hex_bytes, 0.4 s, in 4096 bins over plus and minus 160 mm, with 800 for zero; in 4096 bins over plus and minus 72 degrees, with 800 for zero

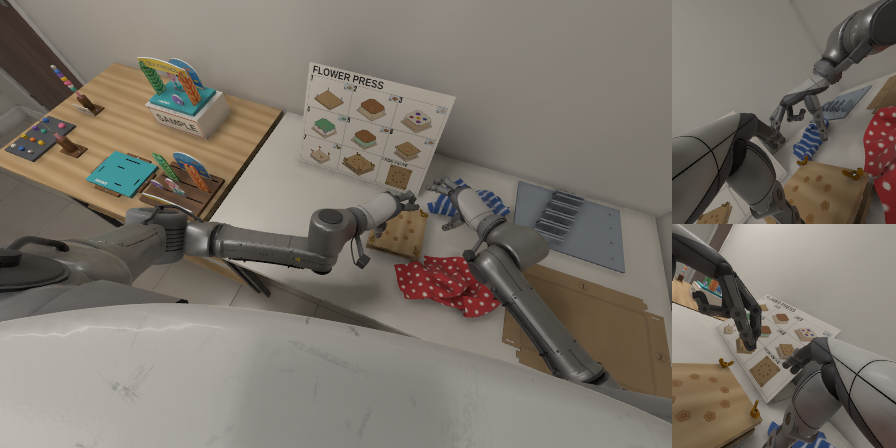R 279 632 390, -24 87 43, -27 -49 83, 101, tips 9 -8 134, 25 110 135, 7 110 135, -11 43 72. L 156 620 342, 43 87 23, -69 48 -53, 104, tips 9 8 134, 25 -112 135, 7 -112 136, -11 -43 72. Base. Camera 735, 0 88 47, 100 0 0

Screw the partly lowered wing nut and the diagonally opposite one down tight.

8027E77B07168587E85358218A48047FE7428037FF74E7FF8008008007DC8208108028268664E38217578037FE8B17F77FF8B1800800800800800800800
